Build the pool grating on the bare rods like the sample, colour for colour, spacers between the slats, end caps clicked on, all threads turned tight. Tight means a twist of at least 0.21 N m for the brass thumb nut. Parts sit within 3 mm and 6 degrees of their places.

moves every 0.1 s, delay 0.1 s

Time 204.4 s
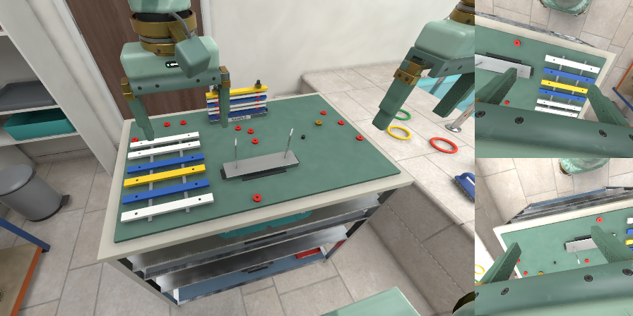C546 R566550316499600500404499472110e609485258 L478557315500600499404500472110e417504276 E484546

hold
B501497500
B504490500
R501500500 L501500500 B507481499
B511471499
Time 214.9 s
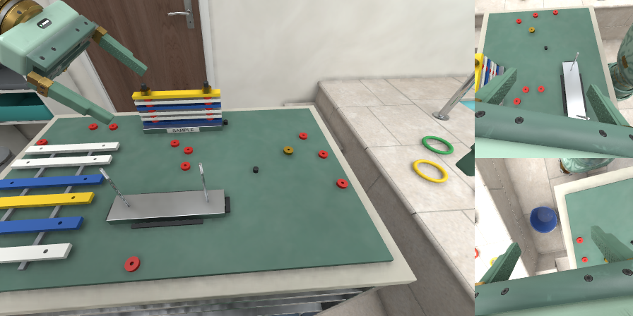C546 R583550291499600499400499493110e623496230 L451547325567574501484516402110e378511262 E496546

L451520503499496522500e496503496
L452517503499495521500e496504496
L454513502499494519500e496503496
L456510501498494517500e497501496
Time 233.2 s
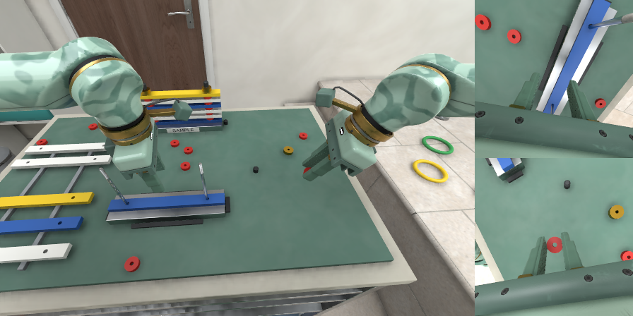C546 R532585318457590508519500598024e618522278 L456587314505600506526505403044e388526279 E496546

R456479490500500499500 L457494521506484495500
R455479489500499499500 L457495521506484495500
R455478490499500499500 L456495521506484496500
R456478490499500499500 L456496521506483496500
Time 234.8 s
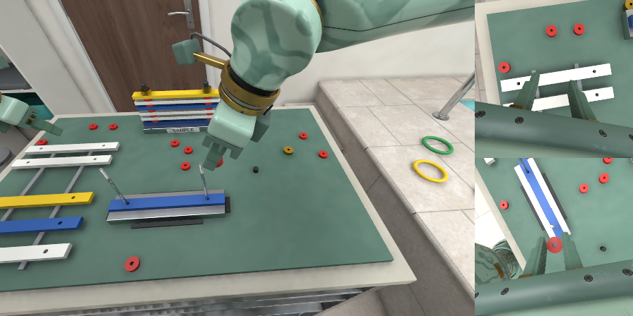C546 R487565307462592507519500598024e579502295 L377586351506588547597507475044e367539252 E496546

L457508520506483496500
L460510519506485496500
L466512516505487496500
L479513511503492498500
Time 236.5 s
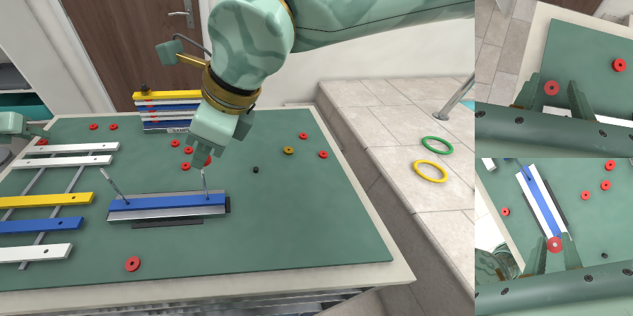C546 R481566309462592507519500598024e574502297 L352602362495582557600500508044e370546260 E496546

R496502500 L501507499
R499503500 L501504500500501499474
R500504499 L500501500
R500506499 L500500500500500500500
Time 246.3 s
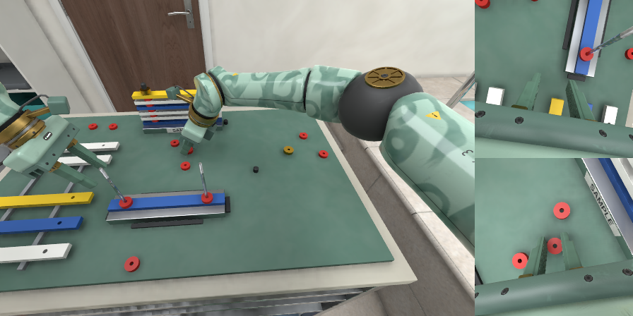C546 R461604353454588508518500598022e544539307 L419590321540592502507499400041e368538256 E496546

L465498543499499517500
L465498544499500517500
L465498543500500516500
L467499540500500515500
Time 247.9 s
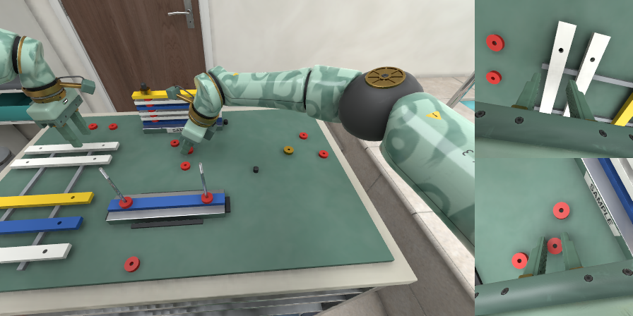C546 R461604353454588508518500598022e544539307 L391597352500600500507500400041e387535280 E496546

L498513499500499500500
L500508499
L501504499
hold
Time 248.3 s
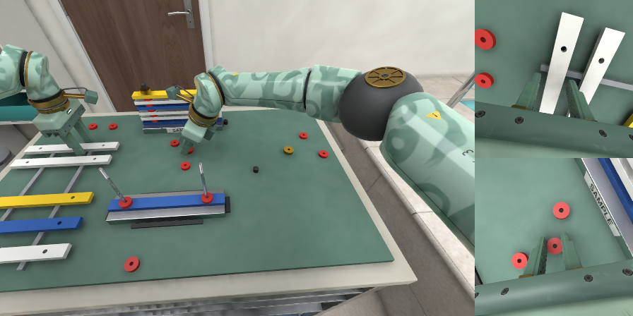C546 R461604353454588508518500598022e544539307 L390603352500600500508500400041e387538280 E496546

L500500500
L500500500500500500474
hold
L500499499
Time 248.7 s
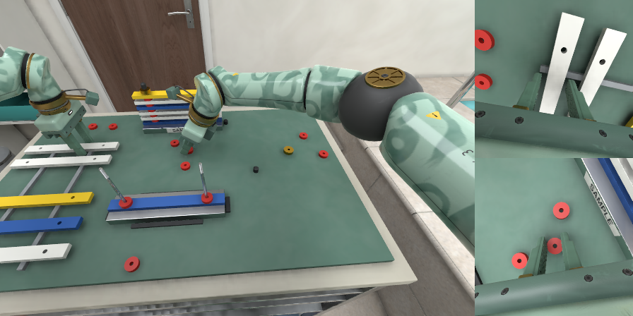C546 R461604353454588508518500598022e544539307 L390604352500600500508500400024e387539280 E496546

hold
hold
hold
L500493500
L501486499
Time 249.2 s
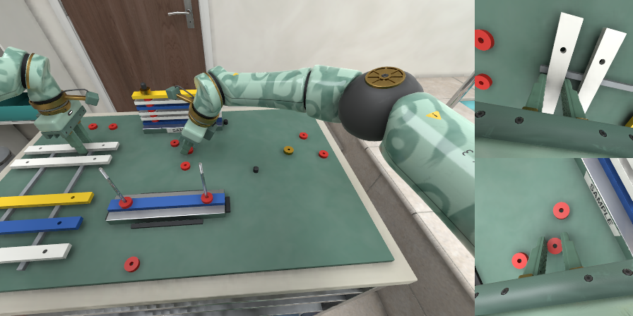C546 R461604353454588508518500598022e544539307 L390603352500600500508500400024e387538280 E496546

L507477495
L513469490
L520463486499500500500
L525460483
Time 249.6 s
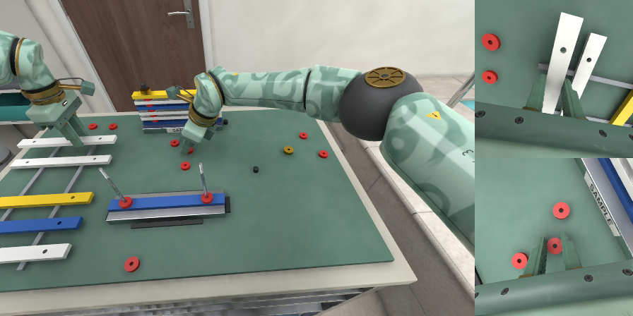C546 R461604353454588508518500598022e544539307 L394592350500600500508500400024e384531277 E496546

L528459481
L529459480498500500500
L531462479
L534466478
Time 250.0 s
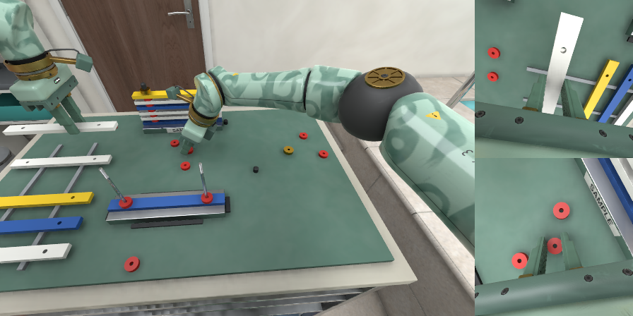C546 R461604353454588508518500598022e544539307 L404577343500600499508499400024e383524274 E496546

L538472475499501500500
L540479474498501500500
L543487473498500499500
L544493471
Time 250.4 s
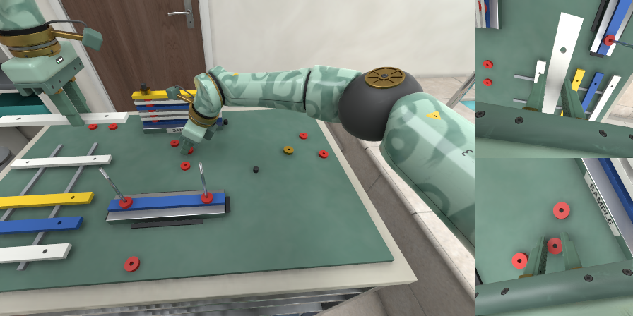C546 R461604353454588508518500598022e544539307 L420565333499600498507498400024e384518272 E496546

L545497471
L545499471498500500500
L545501471
L545502472
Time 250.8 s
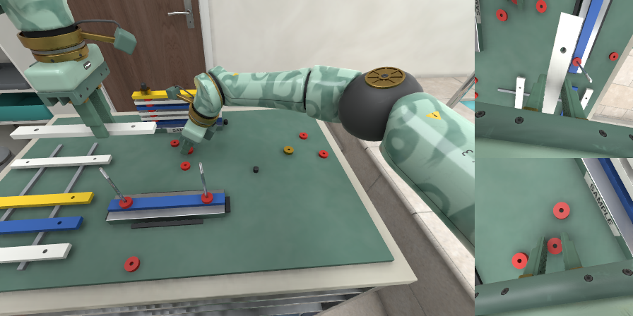C546 R461604353454588508518500598022e544539307 L440563321500600496508496400024e386517275 E496546

L545502471499500499500
L543502472
L539503474498500499500
L534503478
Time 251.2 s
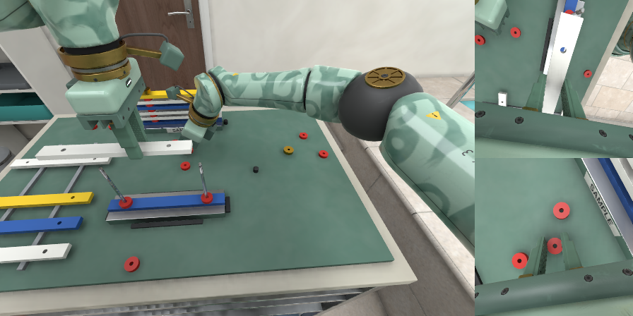C546 R461604353454588508518500598022e544539307 L459564309500600495508495400024e393517281 E496546

L523505486
L512506492
L505503497
hold
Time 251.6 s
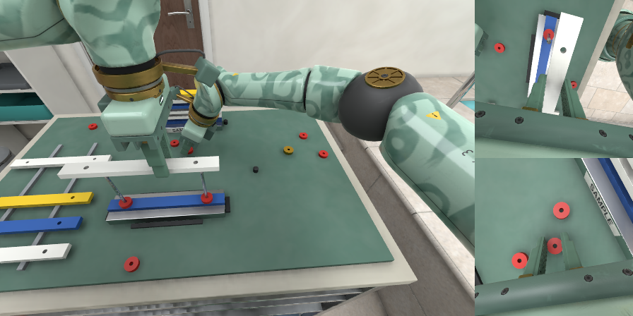C546 R461604353454588508518500598022e544539307 L469566302500600494508494401024e399518285 E496546

hold
L500500499
hold
hold
L500499503
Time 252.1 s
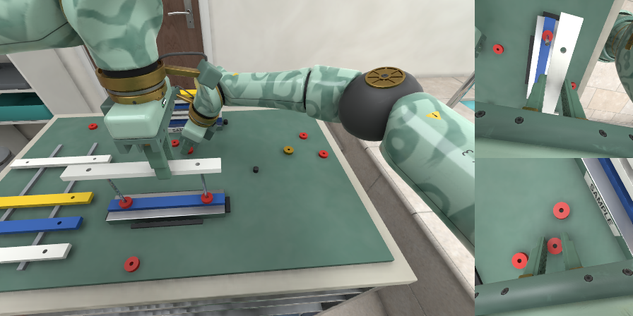C546 R461604353454588508518500598022e544539307 L469566302501600493508493401024e400519286 E496546

L499500507
L499500509
L500501509
L500502507
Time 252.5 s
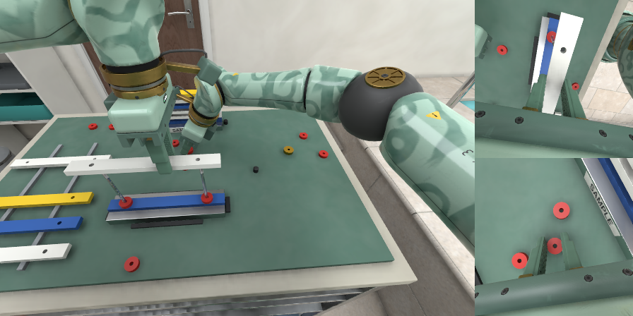C546 R461604353454588508518500598022e544539307 L469567306501600493508493401024e400518286 E496546

L500502505
L500502503
L500503501
L500504500
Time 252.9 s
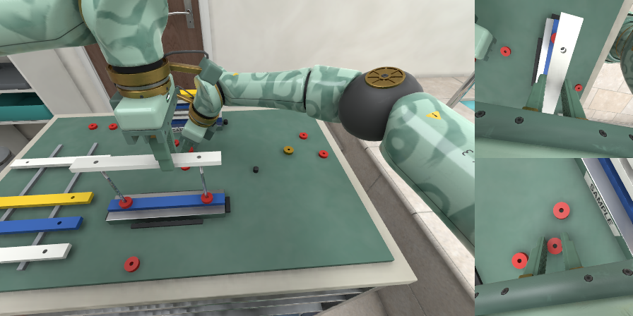C546 R461604353454588508518500598022e544539307 L469568307501600493508493401024e401519287 E496546

L500506499
L500509499
L500511500
L500511501
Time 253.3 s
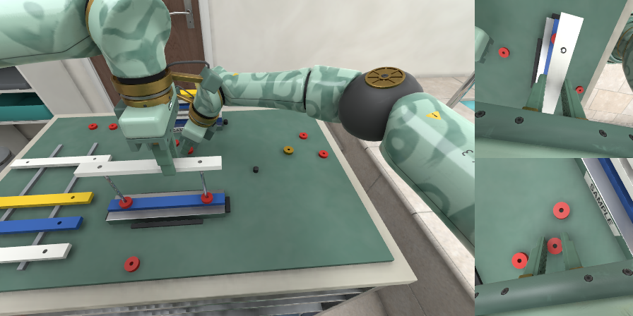C546 R461604353454588508518500598022e544539307 L469571307500600493508493401024e400521287 E496546

L500510501
L500508501
L500506501
L499504501
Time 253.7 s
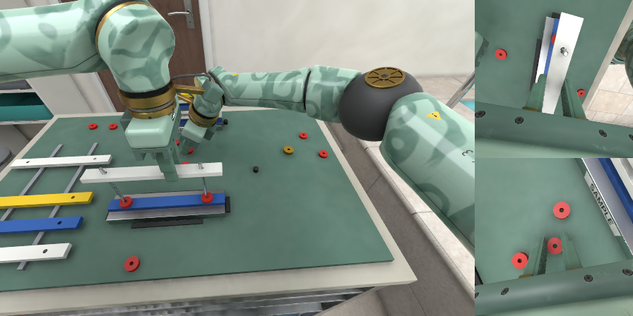C546 R461604353454588508518500598022e544539307 L469576307500600493508493401024e400524288 E496546

L498503501
hold
hold
hold
L500508501502500500500
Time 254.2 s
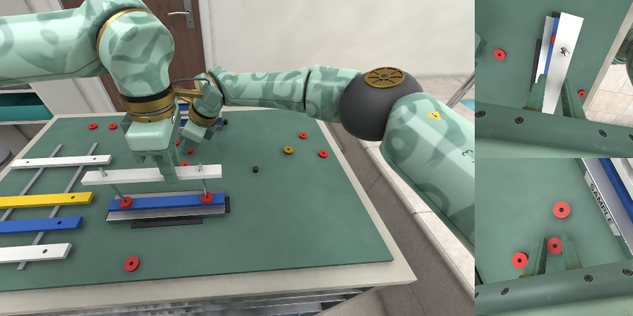C546 R461604353454588508518500598022e544539307 L469576307501600493508493401024e400524288 E496546

L500518501503500501500
L500525501504501501500
L501529500504501500500
L501530500503500500500
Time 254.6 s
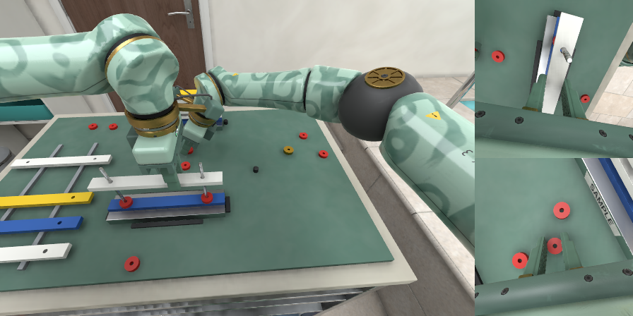C546 R461604353454588508518500598022e544539307 L469585307500600498507498400024e399529288 E496546

L501527500
L500519500
L500510500
L500504500
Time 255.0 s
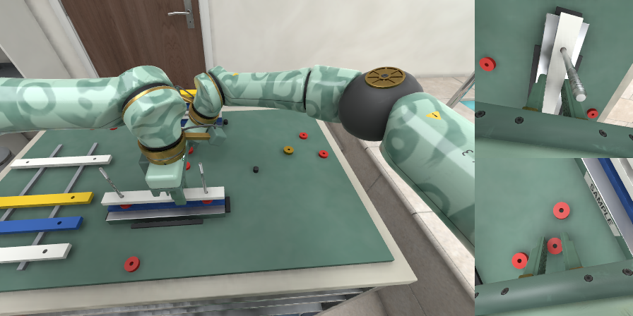C546 R461604353454588508518500598022e544539307 L469595307500600499507499400024e399534289 E496546

hold
hold
L500501500501500500514
hold
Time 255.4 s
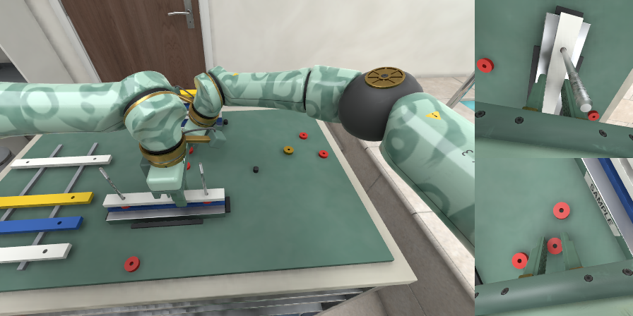C546 R461604353454588508518500598022e544539307 L469596307500600499507499400024e399535289 E496546

L500500500
hold
L500496499
L500490499
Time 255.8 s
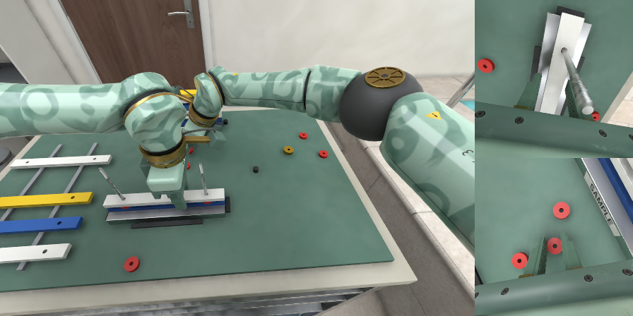C546 R461604353454588508518500598022e544539307 L469596307500600500507500400038e399535289 E496546

L498480502500498499500
L494469507502494498500
L489466514504490496506
L484471522505486494500
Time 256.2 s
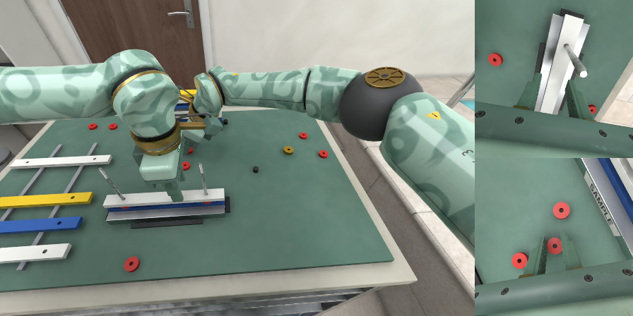C546 R461604353454588508518500598022e544539307 L468588309501600502512501401038e397530287 E496546

L478478528505484494500
L475485532505483494500
L474490534506483493500
L473491535507483493500
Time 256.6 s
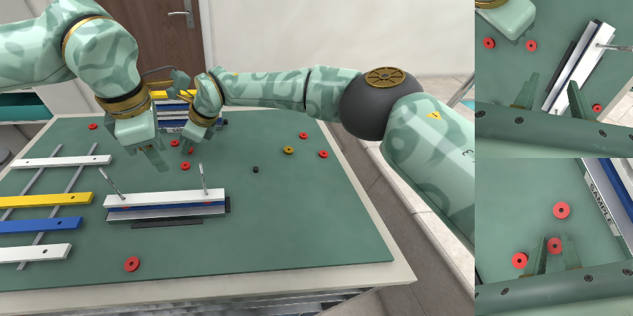C546 R461604353454588508518500598022e544539307 L459578321509599510534506406044e390528282 E496546

R500496499 L473490534506484494500
R500491499 L473490534506483494500
R502482497 L473490535506483494500
R504472493 L472491534506483493500
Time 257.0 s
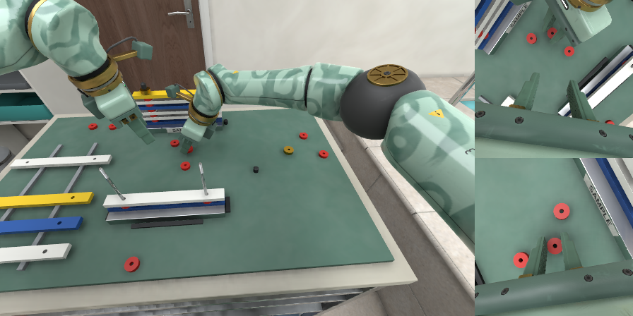C546 R461602353454588509518500598022e544538307 L447574336515596522558510419044e384531277 E496546

R507463489500500499500 L472490534507483493500
R508457484500500498500 L472489534507483494500
R510454481499500498500 L473488534506484494500
R511453480499500498500 L473488534506483494500
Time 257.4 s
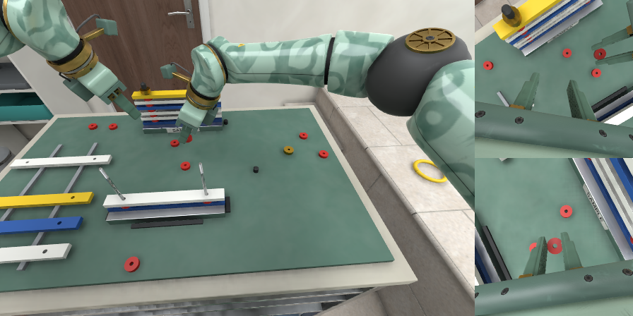C546 R463587348455589509519499598022e550527307 L434570351517592535578509438044e382533275 E496546

R512456477499500498500 L473487534507483494500
R515460472499500498500e518466489 L473486534507483494500
R519470466499500498500 L473486533506484494500
R523484459499500498500 L474486532506484494500
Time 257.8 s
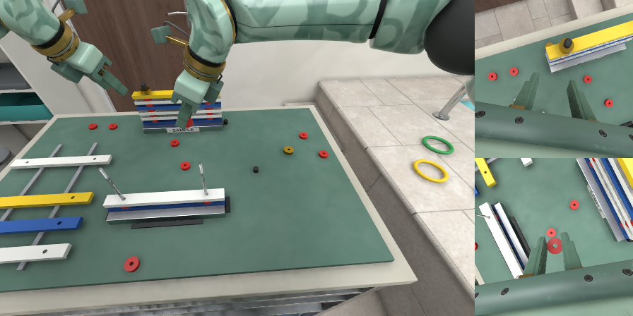C546 R470566337458590509519499598022e561509302 L420564368514587548593505463044e385533278 E496546

R525494455499500498500 L479488527506486495500
R525498454498500498500 L486492519504491497500
R523499456 L493495510502495498500
R521500462499499498500 L498497504
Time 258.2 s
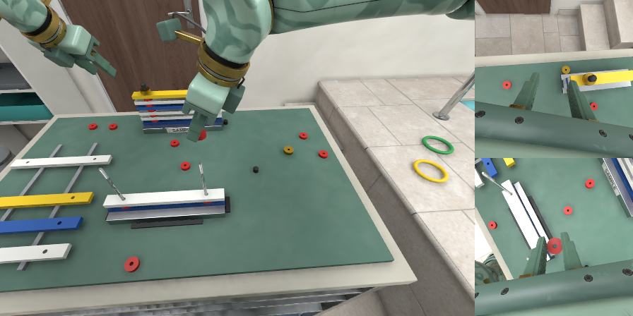C546 R480563318460591508519499598022e574502297 L411560379511583555598500480044e388533280 E496546

R516502471
R509504482
R504504492
R501502497
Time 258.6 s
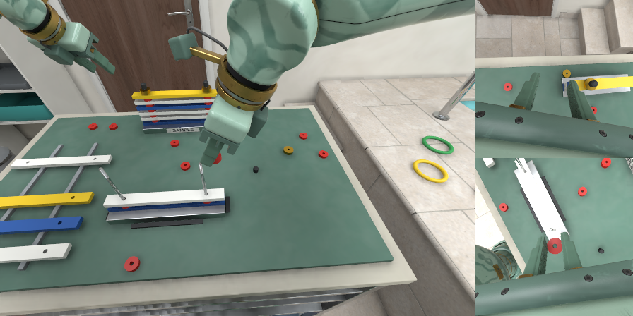C546 R486565308461592508518499598022e578501295 L411560379511582556598500481044e388533281 E496546

L500499499
hold
hold
hold
R495500501 L496504500
